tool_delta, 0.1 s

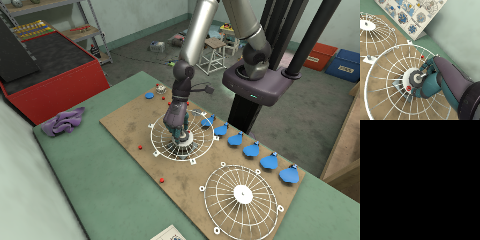R -8 520 376, 11 99 -5, -42 0 -91, 40, tips 15 9 124, 15 85 126, 6 44 71, -10 40 62, -22 40 57. Base. Camera 626, -2 76 65, 100 3 0

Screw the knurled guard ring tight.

R501500500502500478500t500499500i500501500m500500503r500500502l500500503 B500500500
